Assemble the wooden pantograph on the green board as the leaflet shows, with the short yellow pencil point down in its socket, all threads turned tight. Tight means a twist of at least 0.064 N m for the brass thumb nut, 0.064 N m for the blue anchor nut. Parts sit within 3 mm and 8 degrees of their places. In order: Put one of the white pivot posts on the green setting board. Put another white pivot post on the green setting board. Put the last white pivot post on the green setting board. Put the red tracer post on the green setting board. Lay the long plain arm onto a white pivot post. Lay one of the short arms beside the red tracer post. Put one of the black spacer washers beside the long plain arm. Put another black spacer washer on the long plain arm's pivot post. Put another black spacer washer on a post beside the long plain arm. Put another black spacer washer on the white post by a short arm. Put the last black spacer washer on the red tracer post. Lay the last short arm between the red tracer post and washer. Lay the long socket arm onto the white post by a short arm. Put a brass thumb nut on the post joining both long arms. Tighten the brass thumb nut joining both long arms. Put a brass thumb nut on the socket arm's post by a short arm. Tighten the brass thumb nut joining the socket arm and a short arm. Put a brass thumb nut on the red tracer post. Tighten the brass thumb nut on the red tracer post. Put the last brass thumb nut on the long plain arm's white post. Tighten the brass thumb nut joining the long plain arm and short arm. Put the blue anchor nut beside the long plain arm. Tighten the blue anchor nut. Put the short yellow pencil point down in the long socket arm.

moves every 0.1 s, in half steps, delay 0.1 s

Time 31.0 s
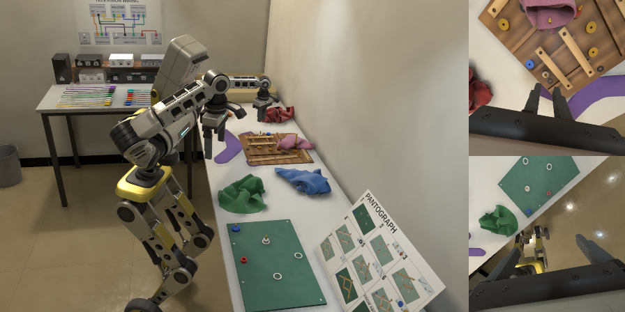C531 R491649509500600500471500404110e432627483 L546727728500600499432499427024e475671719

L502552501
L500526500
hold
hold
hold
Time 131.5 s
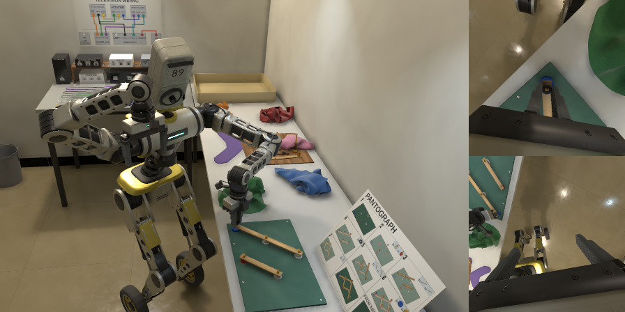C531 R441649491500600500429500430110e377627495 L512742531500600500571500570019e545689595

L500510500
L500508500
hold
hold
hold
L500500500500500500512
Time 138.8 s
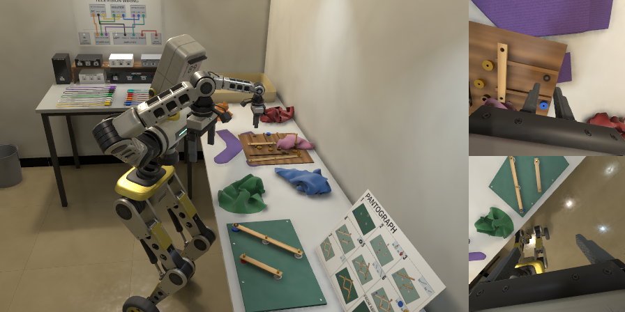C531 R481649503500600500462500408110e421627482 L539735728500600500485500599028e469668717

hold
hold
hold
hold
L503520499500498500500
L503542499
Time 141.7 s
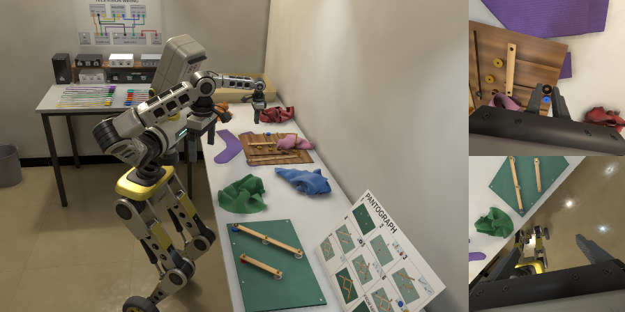C531 R481649503500600500462500408110e421627483 L541722723500600500485500599019e469668717

L521478401500526500500
L523494395497526501500
L523500395497524501500
L523502395500524500500
L523500395500524500500
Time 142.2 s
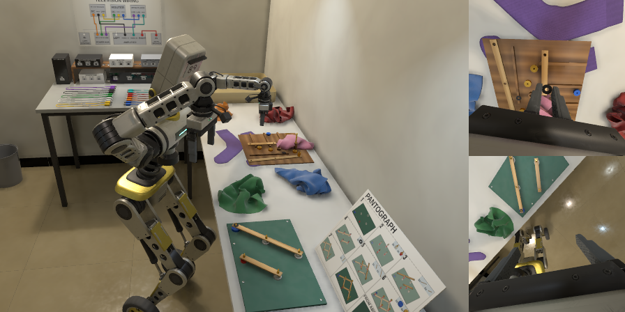C531 R481649503500600500462500408110e421627483 L546718700500600500506500600019e476668717

L523500395500524500500
L520500396498522499500
L520500396498522499500
L523500395500524500500
L523502395500524500500
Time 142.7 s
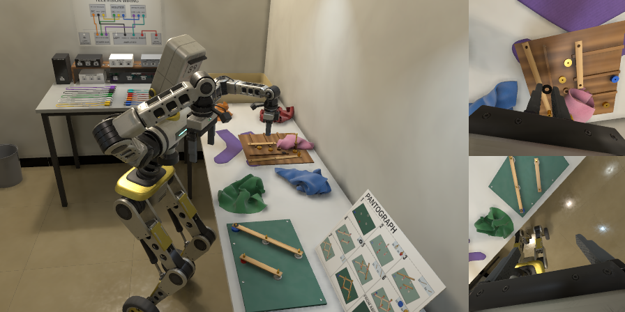C531 R481649503500600500462500408110e421627483 L552718672500600500527500596019e493672712

L522502397500524500500
L522500403500522500500e570512452
L517498423498518499500e555504457
L510500446498512499500
L506500472
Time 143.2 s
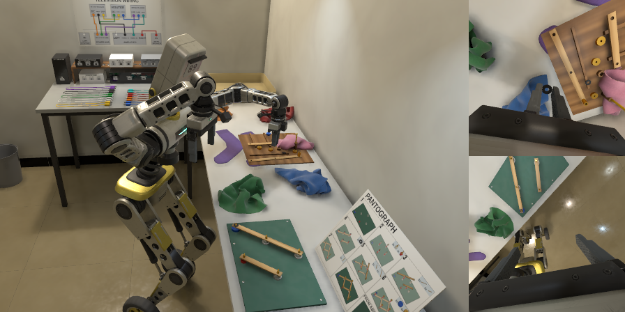C531 R481649503500600500462500408110e421627482 L558718645500600501547499588019e513677699

hold
L500500500
hold
B500500499
B500500491
B500500475
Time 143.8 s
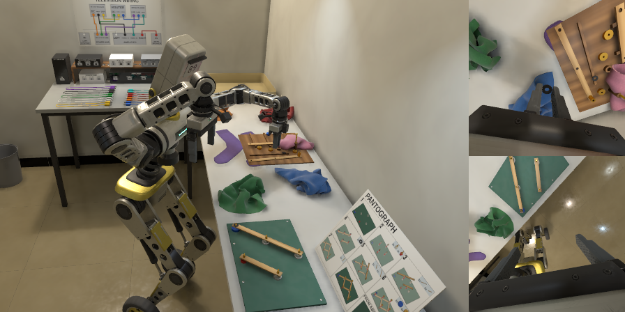C531 R481649503500600500462500408110e421627482 L559718643500600500548500588019e514677698

R498500499 B500500458
L500500496502502501500 B500500444
R498500499 B500500436
R498500499 B500500433
B500500435
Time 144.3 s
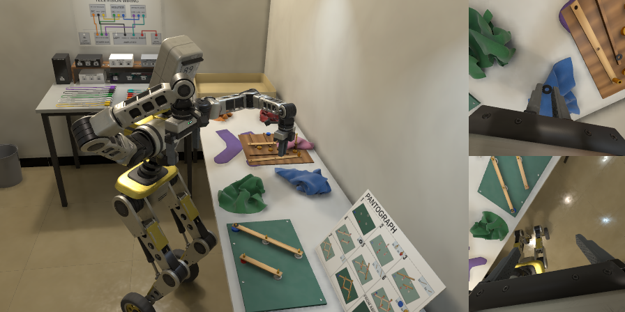C531 R466649496500600500447500415110e402627485 L564718621500600501562499578019e530677683

B500500442
B500500454
B500500470
R502500501 L501500503 B500500487
R504500500
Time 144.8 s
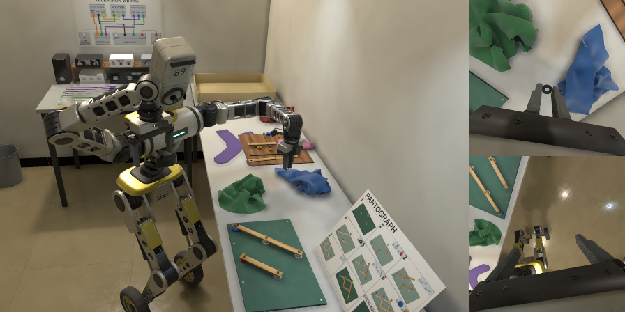C531 R445649491500600500432500427110e381627493 L566718595500600501576499565019e544677662

L501500503
hold
hold
hold
hold
L493500480500504500500
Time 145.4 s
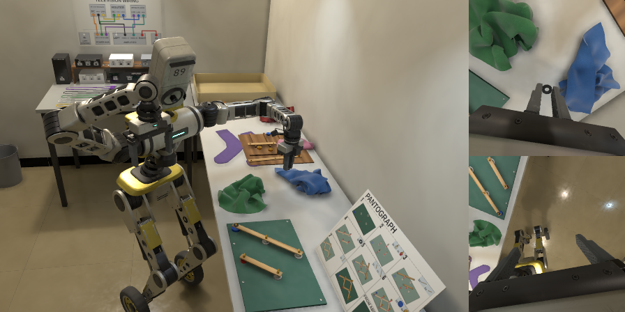C531 R446649491500600500432500427110e382627493 L567718595500600501576499565019e544677662

L485500456500510500500
L478500429500516500500
L472500412500520500500
L468500404500524500500
L466500404500524500500
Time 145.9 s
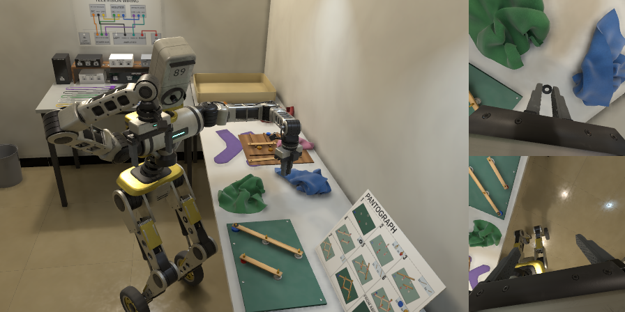C531 R446649491500600500432500427110e382627493 L562718582500600501583499556019e549678650

L466500404498522499500
L469500402498522499500
L469500402498524499500
L467500402500524500500
L466500404500522500500
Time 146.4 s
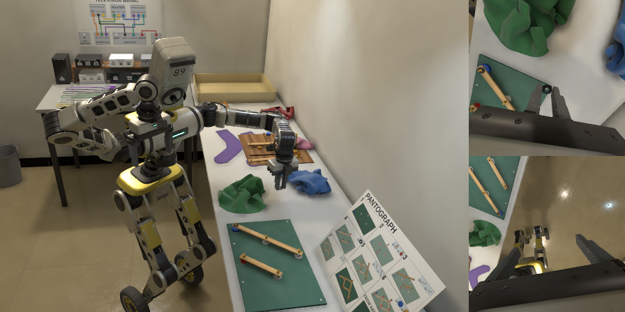C531 R446649491500600500432500427110e382627493 L554718555500600501593499537019e552680625

L466500404497522501500
L468500404497524501500
L469500402498524499500
L467502402498524499500
L469512409498522499500
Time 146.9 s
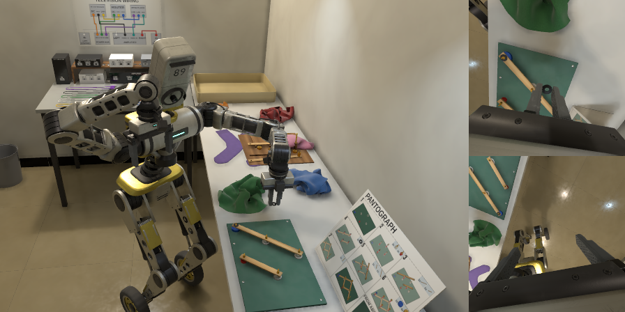C531 R446649491500600500432500427110e382627493 L545718527500600500599500514019e544677595

L477540431498516499500
L488568459498508499500
L496570483500504500500
L500552496
L498526499
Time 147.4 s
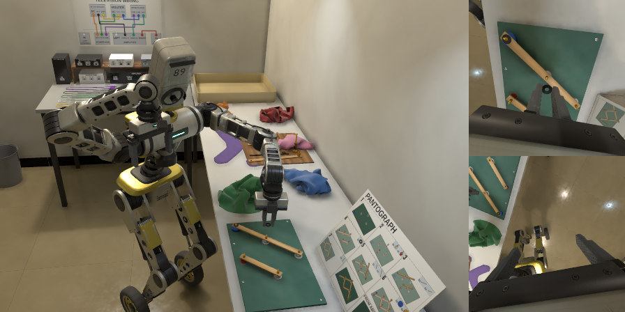C531 R446649491500600500432500427110e382627493 L540731514500600501600500503019e538682585

hold
L502500501
hold
hold
L500504500
